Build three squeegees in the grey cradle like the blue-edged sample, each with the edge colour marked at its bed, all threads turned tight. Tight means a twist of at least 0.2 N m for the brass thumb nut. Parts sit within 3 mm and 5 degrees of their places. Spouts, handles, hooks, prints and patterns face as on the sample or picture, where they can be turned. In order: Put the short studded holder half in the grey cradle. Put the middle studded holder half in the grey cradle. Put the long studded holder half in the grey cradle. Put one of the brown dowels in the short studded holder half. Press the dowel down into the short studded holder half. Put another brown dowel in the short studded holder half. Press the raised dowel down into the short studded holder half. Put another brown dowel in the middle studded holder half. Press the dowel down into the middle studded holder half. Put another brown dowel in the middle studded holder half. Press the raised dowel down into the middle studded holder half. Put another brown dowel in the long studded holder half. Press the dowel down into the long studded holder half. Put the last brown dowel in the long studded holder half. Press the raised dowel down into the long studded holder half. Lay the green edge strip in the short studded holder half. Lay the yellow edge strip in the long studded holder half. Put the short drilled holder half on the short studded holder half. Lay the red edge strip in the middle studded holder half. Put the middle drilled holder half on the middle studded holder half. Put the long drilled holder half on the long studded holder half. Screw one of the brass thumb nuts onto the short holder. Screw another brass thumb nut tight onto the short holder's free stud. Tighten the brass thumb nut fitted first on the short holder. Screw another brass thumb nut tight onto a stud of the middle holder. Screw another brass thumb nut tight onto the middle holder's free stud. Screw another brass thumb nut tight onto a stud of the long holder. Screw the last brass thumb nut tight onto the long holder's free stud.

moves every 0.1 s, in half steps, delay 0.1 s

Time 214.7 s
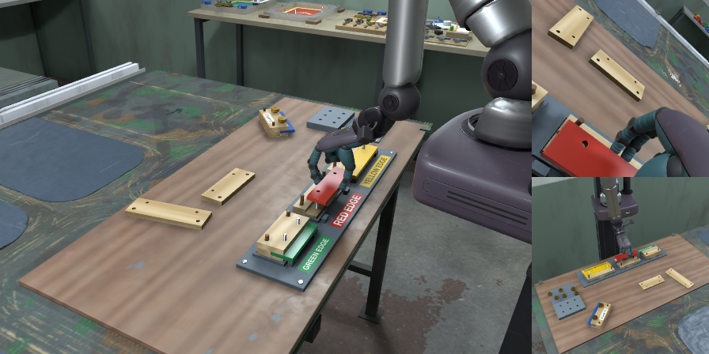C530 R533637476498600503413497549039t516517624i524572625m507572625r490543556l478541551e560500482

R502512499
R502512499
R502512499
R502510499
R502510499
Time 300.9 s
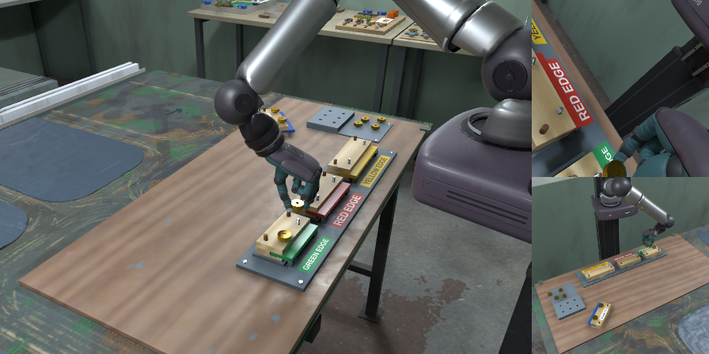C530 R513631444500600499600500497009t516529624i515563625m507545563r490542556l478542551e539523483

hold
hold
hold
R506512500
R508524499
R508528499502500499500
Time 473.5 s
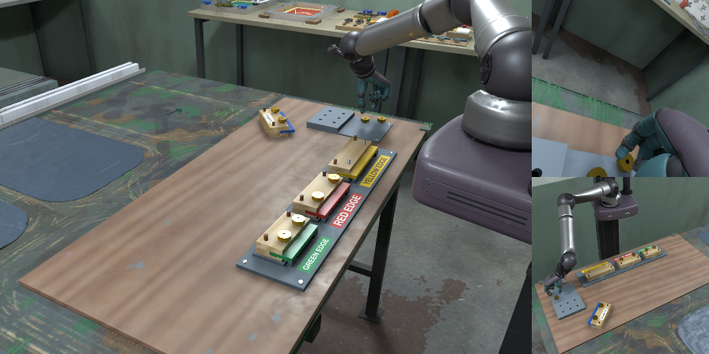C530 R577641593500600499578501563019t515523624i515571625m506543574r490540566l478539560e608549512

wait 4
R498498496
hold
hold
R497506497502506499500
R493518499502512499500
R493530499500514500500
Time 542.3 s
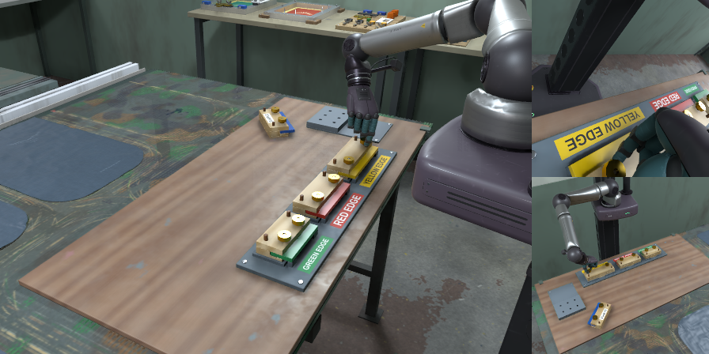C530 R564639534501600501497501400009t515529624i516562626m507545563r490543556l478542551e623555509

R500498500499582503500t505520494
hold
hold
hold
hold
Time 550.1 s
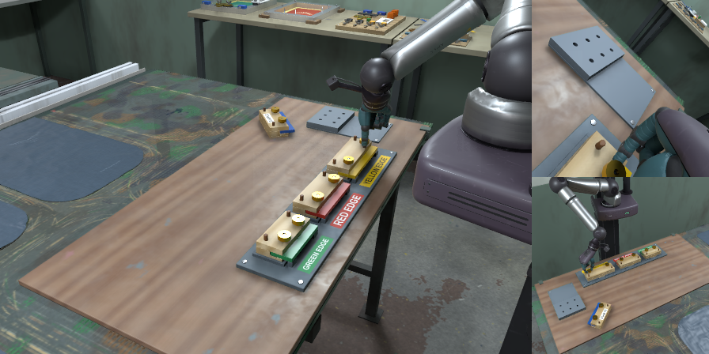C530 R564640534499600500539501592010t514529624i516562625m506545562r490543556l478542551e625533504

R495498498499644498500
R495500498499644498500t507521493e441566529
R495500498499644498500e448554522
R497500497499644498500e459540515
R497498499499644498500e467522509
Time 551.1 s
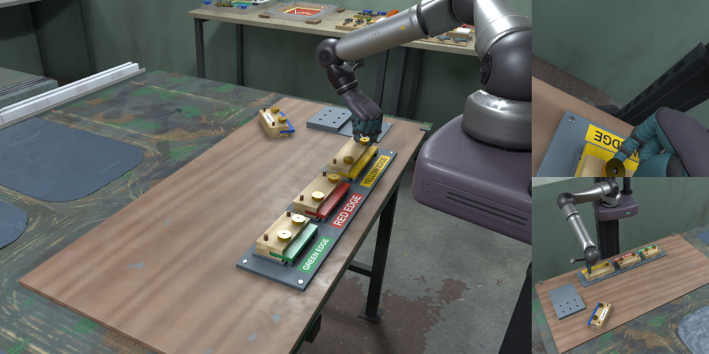C530 R563640534500600501569500427009t516530624i516563625m506545562r490543556l478542551e609549512

R502500499499646503500t503519494e592532477
R500498500499646503500
R502500499498646501500
R500498500498622501500
R500498500498580501500
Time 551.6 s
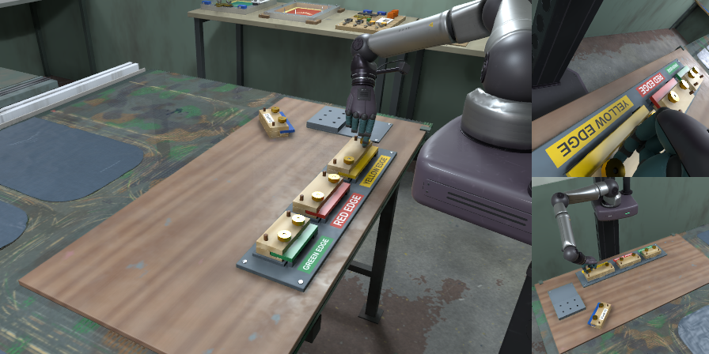C530 R563640534500600501476501403009t516529624i516563625m506545562r490543556l478542551e627554508

hold
R499500498501514502500
hold
hold
R501498497503498501500t502515496i501487496
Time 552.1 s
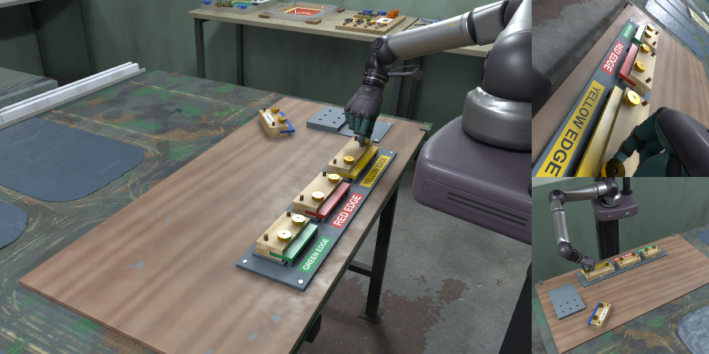C530 R563640534500600500444500417009t516529624i516563625m506545562r490543556l478542551e634554504

R501498497502496499500t501505499i501496499
R501498497500490500500t500499500i500501500
R499496498500480500500t500497500i500503500e484506509
R499488498500440500500t500495500i500504500
R498482496502396499500t500494500i500506500m500499505r500500503l500498504
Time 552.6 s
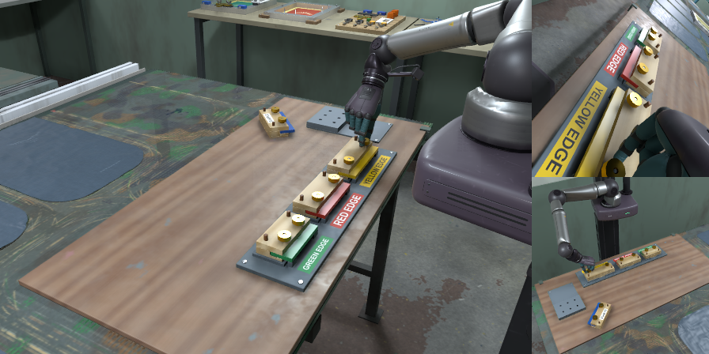C530 R563640534500600500448500414013t516527624i515565626m506545562r490543556l478542551e634554505

R498480496502362499500t500497500m500499506r500499504l500499503
R498482496499346498500t499499500i499502500m500501507r500498507l501498506
R499486498499340498500m500500506r500499504l501499503
R499492498499340498500m500500502r500501503l500500502e421474518
R499494498499340498500m500500502r500500502l500500502
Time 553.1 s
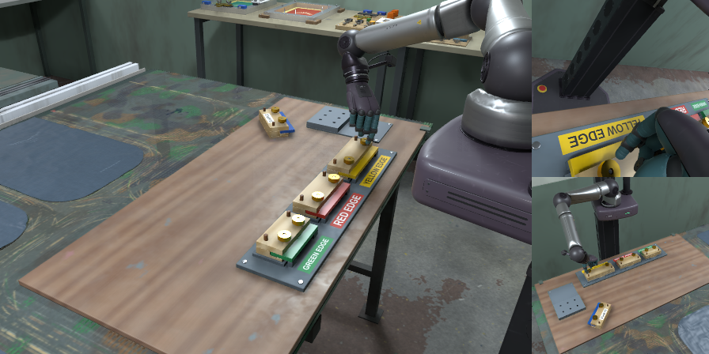C530 R563637534499600501531501405020t515523624i515571626m507544570r490541562l479539556e616551511

R499496498501338497500m500500502
R499496498501338497500r500500502
R501498497501338497500r500500502l501500502e494442490
R501498497501340497500m500500502
R501498497501340497500r500499501e532440478
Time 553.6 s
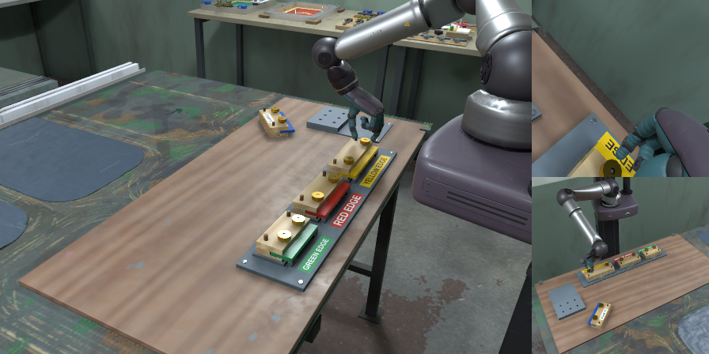C530 R563637534499600500599501486019t515523624i515571626m507544573r490541565l478539559e609542511

R499496498501340497500
R498496496501340497500e567438463
R498498496501340497500
R500498494500340500500e595442443
R500498494500340500500
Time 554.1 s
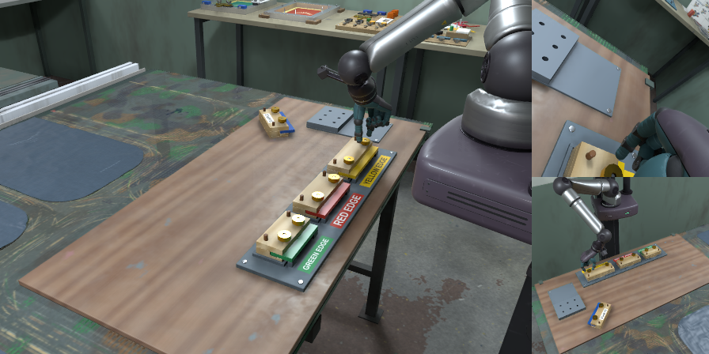C530 R563637535500600500557500582019t515523624i515571626m507544574r490540566l479539560e618530506

R501498493500340500500e596450429
R502498495500338500500
R502498495501338502500
R504496498501340502500
R504496498501340502500
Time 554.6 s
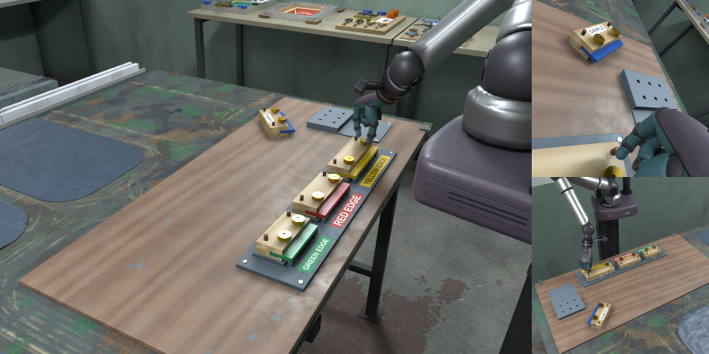C530 R563637534501600500452501587019t515523624i515571626m507544574r490540566l479539560e633518494

R506496500501340502500
R506498500500340500500e454518535
R508498499498340501500
R506498500497340499500
R504498500497340499500
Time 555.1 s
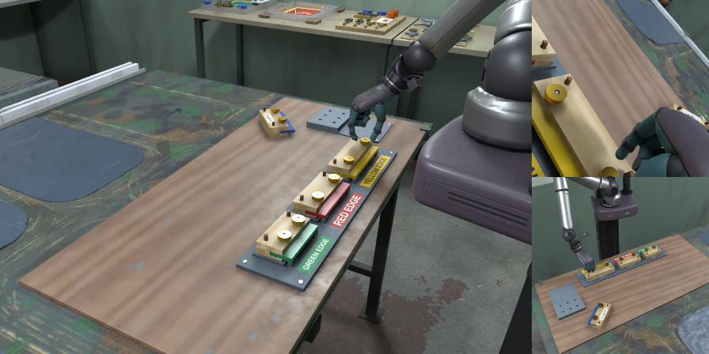C530 R563637534500600501400500495019t515523624i515570626m507544574r490540566l479539560e627517496

R503500503499340498500
R502502504499340498500
R502506504499342498500
R499514503499342498500
R499518503499350498500
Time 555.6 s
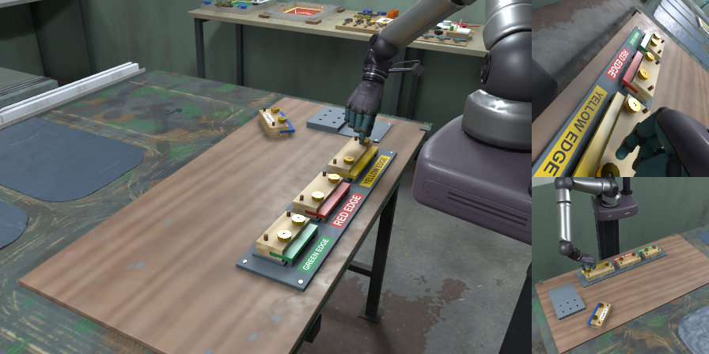C530 R563637534499600501460501408019t515523624i515570626m507544574r490540566l479539560e611528507

R496514502499390498500
R496508502499436498500
hold
hold
hold
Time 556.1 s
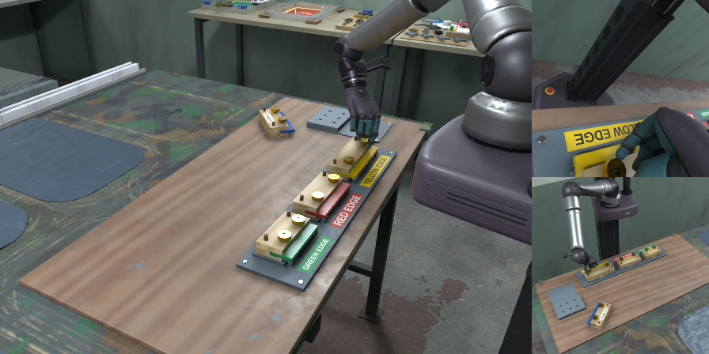C530 R564640534500600500529500404019t516523624i515570626m507544574r490540566l479539560e598532510

hold
Rt499505500i500494500
hold
Rt499505500i500494500
Rt500505500i501496500
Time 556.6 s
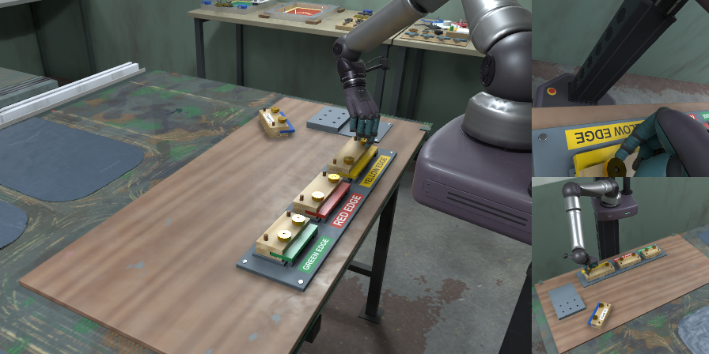C530 R563640534500600500530500404013t515527624i515567626m507544574r490540566l479539560e597533510

Ri500499500
Rt500504499i501493498m500500499
Rt501510497i502486496m500500497r500500497l500500498
Rt501517494i503480493
R501498497500524500500t501518494i503480493m500500497r500500497l501500497
R501498497500568500500t501518494i503480493m500500497r500500497
R501498497500608500500m500500497r500500497l501500498
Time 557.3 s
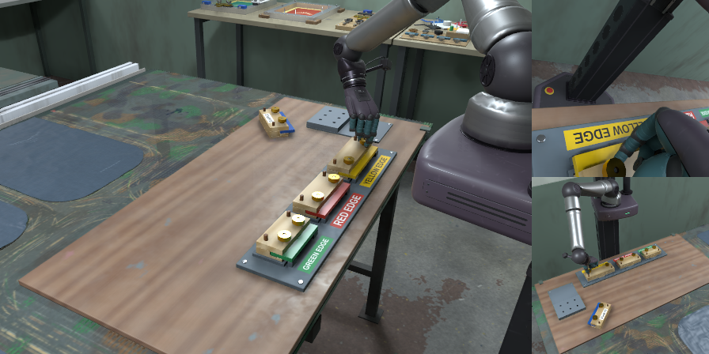C530 R563640534500600500524500403009t515530624i515563625m507544571r490540563l479539557e598533510

R501498497500632500500t503519494i503481494m500500497r500500497l500500498
R499498498501642502500t505519494m500500497r500500497l500500498
R500498500501646502500
R500498500501646502500i503483494m500500497r500501497l500501498
R499500498501646502500
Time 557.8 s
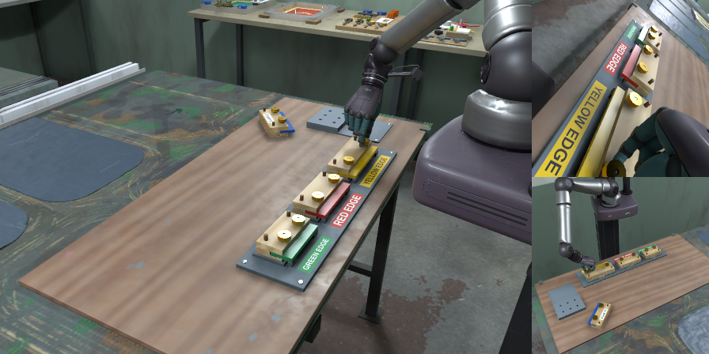C530 R563640534500600501438501421009t513529624i515562625m507544567r490540559l479539554e613529507

R501500497501646502500m500500497l500501498
R501500497501646502500
R501498497501646502500t505520494m500501498r499501499l500501499
R501498497501646502500
R500498496500646500500
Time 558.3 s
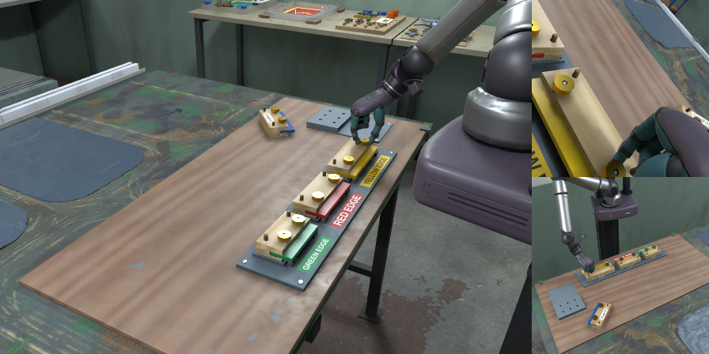C530 R563640535500600500401500510010t513528624i516562625m507545563r490541557l478541552e628520497

R500500496500646500500t506520494r500502499l500501499e551520483
R500500494500646500500
R501500493500646500500
R500500494499646498500e489566541
R498500494501644497500t507521493i502485495
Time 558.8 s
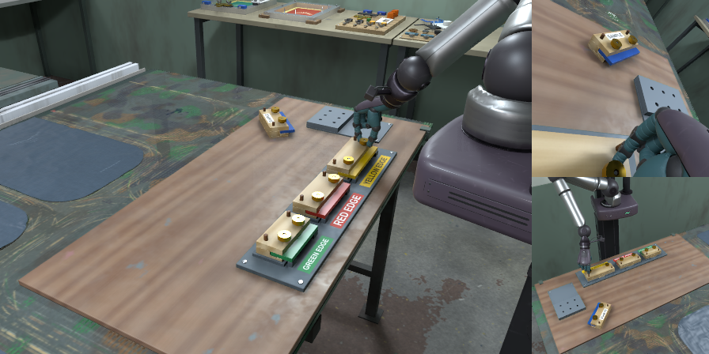C530 R564640535499600500456500590010t514528624i516561625m507545563r490543556l478542551e637523494

R498500494501644497500e426564566
R496500495501644497500
R496500495501646497500e408566560
R496500495499646498500
R494500496499646498500
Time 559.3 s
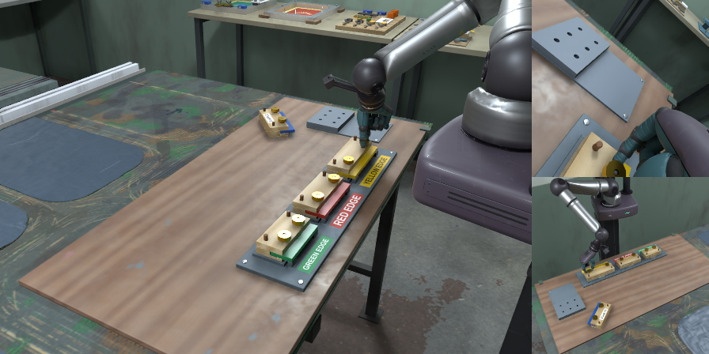C530 R564640534499600501553500585010t514528624i516562625m507545563r490543556l478542551e625535505

R495500498499646498500e432570535
R495500498497646499500
R495500498498646501500e448546520
R495500498498634501500e455520512
R496500500500612500500e462500507
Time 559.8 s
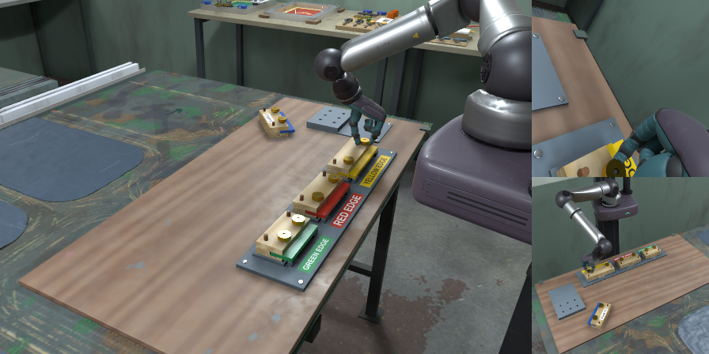C530 R564640534500600501600500501010t515529624i516563626m507545563r490543556l478542551e612547511

R496500500500590500500
R498500501500570500500
R498500501500552500500
hold
hold
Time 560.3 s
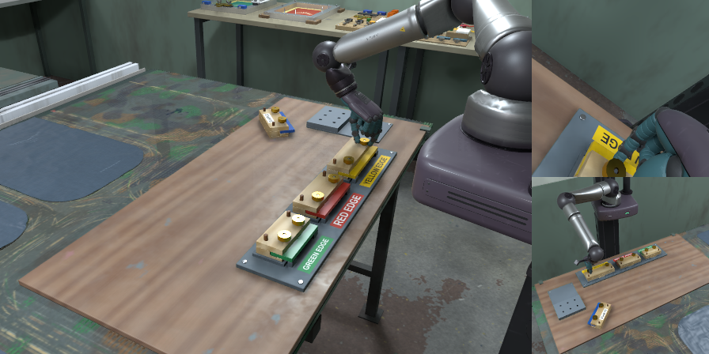C530 R563640534501600500585500448009t514530624i516563626m507545563r490543556l478542551e608548512

Rt507519495i502482494
hold
hold
Rt509529488i506471487m500500501r500499501l501499501
Rt510541478i509459477
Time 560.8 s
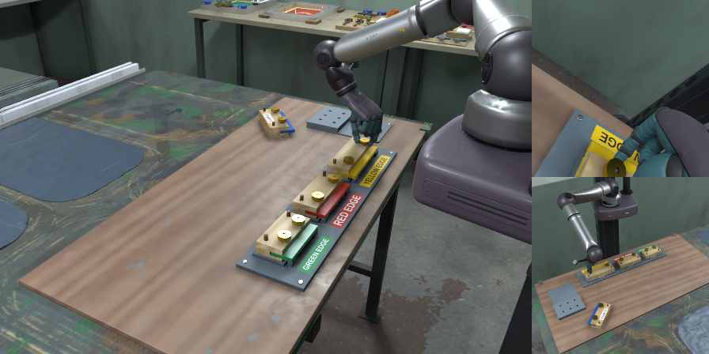C530 R563640534500600500584500445009t514531624i515564626m507545563r490543556l478542551e608549512

R499500498500510500500t510542477i510458476
R501500497500528500500t510543477m499500500r500501499
R501500497500546500500t509542477i510457475l500500499
R501500497501556502500m500500499
R502500499501556502500
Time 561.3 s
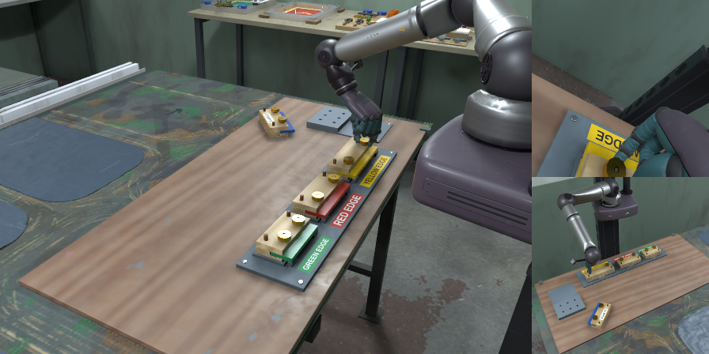C530 R563640534501600500574500433008t515532624i515564626m506545563r490543556l478541551e609550512

R501500497501552502500
R499500498498548501500
R499500498500546500500
R499500498500546500500
R498500496501544502500t513542476
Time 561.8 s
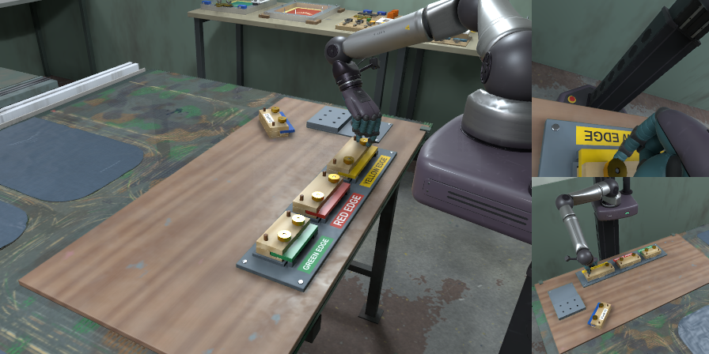C530 R563640534500600500547500412007t511532624i516563626m507545563r490543556l478541551e612552512

R498500496501544502500
R498500496501544502500
R498500496501540502500t517543476i509458476
R497500497501532502500
R497500497501524502500
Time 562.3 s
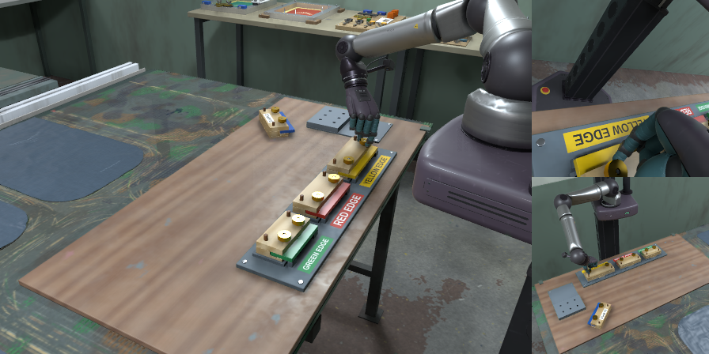C530 R564640534500600500521500402007t509532624i516563625m507545563r490543556l478541551e617553511

R497500497501518502500
R497500497501516502500t519543475
R499498498500496500500
hold
hold
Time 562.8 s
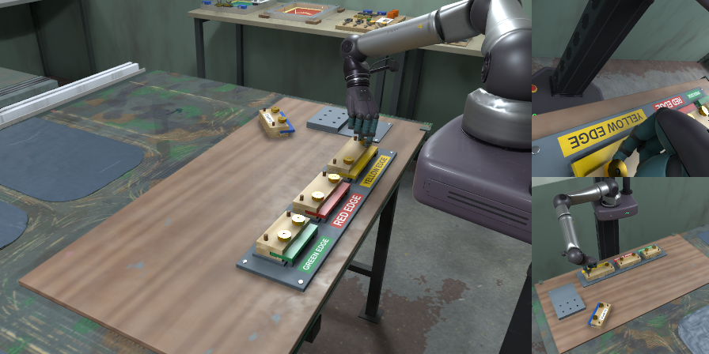C530 R564640534500600499513499401007t511532624i516563625m507545562r490543556l478541551e619554511

hold
hold
R501498497503500501500t511526490i503475490
R500498496503498501500t501503500i500497500
R500496496503492501500t500499500i501502500
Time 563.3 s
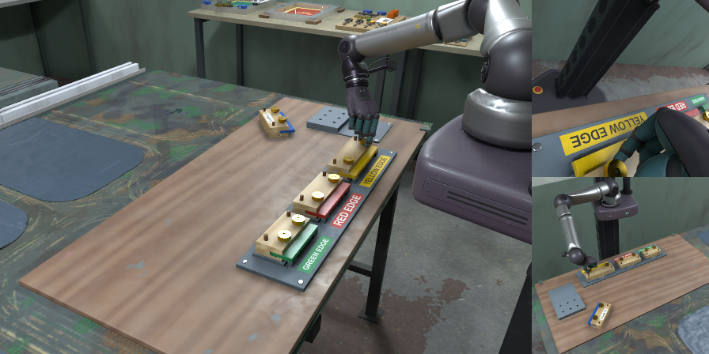C530 R564640534500600500516499401008t511531624i515563625m507545562r490543556l478541551e618554511

R500494496503482501500t500497500i501504500
R500488496503446501500t502492499i501508499m500500502r500499502l500499501
R500480496502408499500t504492500i500508500m500499506r500498504l500499503
R500482496500378500500t503495500i499503500r500497505l501498507
R499490498499364498500t502500500m499500506r500498506
